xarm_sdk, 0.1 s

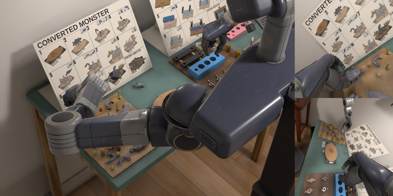R 415 -275 175, 1 0 -100, 50 87 0, 8, tips 15 30 125, 15 62 125, 6 44 75, -10 40 66, -22 39 60. L 574 201 84, 0 0 -100, -100 0 0, 23, tips 15 -20 124, 16 -73 125, 6 -43 74, -10 -40 66, -22 -39 60. Base. Camera -402 787 1345, 50 -46 -73, -66 -75 1
right.set_servo_cartesian([414.7, -274.7, 174.7, 179.8, 0.2, 149.9])
right.set_gripper_position(69)
right.move_thumb(15.1, 30.1, 124.5)
right.move_index(15.4, 62.2, 124.9)
right.move_middle(6.2, 43.6, 74.5)
right.move_ring(-10.1, 39.8, 66.2)
right.move_little(-21.6, 39.4, 59.5)
left.set_servo_cartesian([573.7, 200.9, 83.8, -180.0, -0.3, -89.8])
left.set_gripper_position(205)
left.move_thumb(14.8, -20.2, 124.3)
left.move_index(15.6, -73.2, 125.2)
left.move_middle(6.2, -43.5, 74.3)
left.move_ring(-10.0, -40.1, 66.2)
left.move_little(-21.6, -39.0, 59.7)
base.move(0.0, 0.0, 0.0)

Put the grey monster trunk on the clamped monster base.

right.set_servo_cartesian([414.5, -274.4, 174.9, 179.8, 0.3, 149.9])
right.set_gripper_position(66)
right.move_thumb(15.4, 30.1, 124.3)
right.move_index(15.2, 62.9, 125.0)
right.move_middle(6.0, 43.5, 74.0)
right.move_little(-21.3, 39.4, 59.6)
left.set_servo_cartesian([572.9, 201.3, 81.0, -180.0, -0.2, -90.0])
left.move_thumb(14.7, -20.3, 124.3)
left.move_index(15.5, -73.3, 125.2)
left.move_middle(6.1, -43.7, 74.9)
left.move_ring(-9.8, -40.2, 66.8)
left.move_little(-21.3, -38.3, 59.8)
base.move(0.1, -0.1, 0.0)
